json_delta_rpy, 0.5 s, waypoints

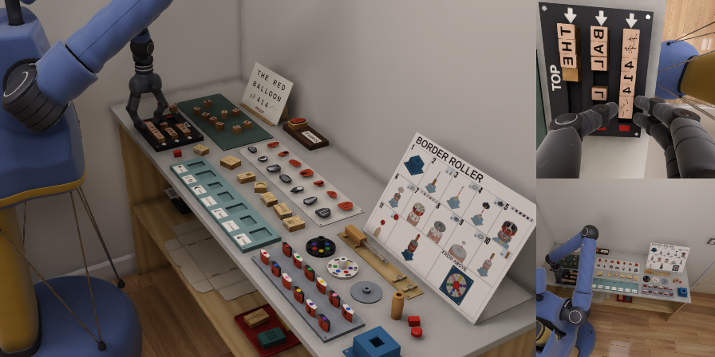R 409 163 39, -2 -3 -100, -98 -19 2, 25, tips 0 -24 176, 15 23 177, -15 23 178. Base. Camera 147 -1937 1065, 27 81 -52, 95 -32 0

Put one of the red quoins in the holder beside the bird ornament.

{"arm": {"position": {"x": 6.6, "y": -20.1, "z": 26.9}, "rotation": {"roll": 0.0, "pitch": -0.4, "yaw": -3.3}, "grip": 0.17, "thumb": {"thumb_x": 0.0, "thumb_y": -1.1, "thumb_z": 0.0}, "index": {"index_x": 0.0, "index_y": -0.4, "index_z": -0.1}, "middle": {"middle_x": 0.0, "middle_y": -0.4, "middle_z": -0.1}}, "base": {"forward": 0.0, "left": -0.1, "turn_left": 0.0}}
